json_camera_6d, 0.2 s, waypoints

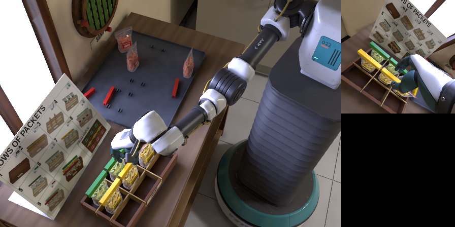R -140 150 1183, 9 66 75, -92 -23 32, 33, tips 16 22 125, 24 71 125, 6 71 125, -10 40 66, -22 39 60. Base. Camera 2044, 0 -58 -82
{"arm": {"position": [-0.140, 0.150, 1.183], "rotation": [-0.381, 0.717, -0.584, -0.920, -0.229, 0.319], "gripper": 0.033, "thumb": [0.016, 0.022, 0.125], "index": [0.024, 0.071, 0.125], "middle": [0.006, 0.071, 0.125], "ring": [-0.010, 0.040, 0.066], "little": [-0.022, 0.039, 0.060]}, "base": [0.000, 0.000, 0.000]}

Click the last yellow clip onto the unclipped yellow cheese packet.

{"arm": {"position": [-0.140, 0.149, 1.182], "rotation": [-0.381, 0.719, -0.582, -0.920, -0.229, 0.319], "gripper": 0.033, "thumb": [0.015, 0.022, 0.125], "index": [0.024, 0.070, 0.125], "middle": [0.006, 0.070, 0.125], "ring": [-0.010, 0.040, 0.066], "little": [-0.021, 0.039, 0.059]}, "base": [0.000, 0.000, 0.001]}
